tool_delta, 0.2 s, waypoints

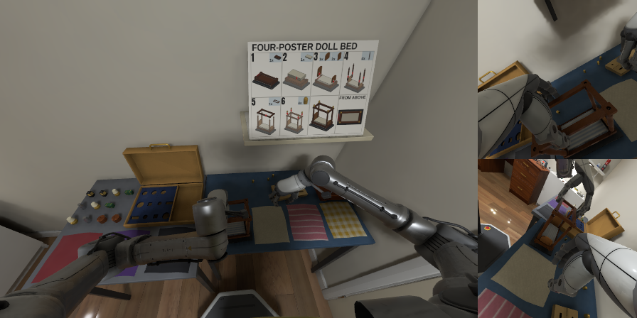R 188 629 361, 0 100 0, -100 0 -3, 32, tips 15 27 134, 26 74 136, 7 75 135, -11 43 71. L -54 583 299, 9 100 2, 14 1 -99, 82, tips 10 0 134, 25 -98 135, 7 -99 135, -11 -99 131. Base. Head -4 45. Camera 783, 0 71 71, 100 0 0

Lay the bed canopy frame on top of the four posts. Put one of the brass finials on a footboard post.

R500500500500500500501t500501501i500500500m500500500r500500499 L500500503500500500485t500488501i499507500m500502500r500501500 B500500500
